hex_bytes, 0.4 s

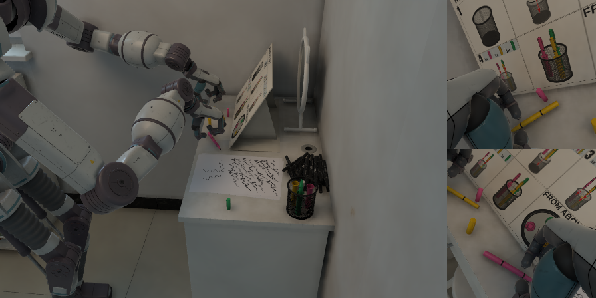R -69 824 1264, 0 100 0, 92 0 38, 10, tips 24 37 133, 26 80 135, 9 54 93. L -75 813 1513, 1 100 0, -92 1 -39, 10, tips 24 -37 133, 26 -80 135, 9 -54 92. Base. Camera 864, -1 57 82, 100 2 0

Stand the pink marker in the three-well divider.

73A9009538047FA7DEEA3800800800800800800800800800800800800800800800EAC800800800800800800800800800800800800
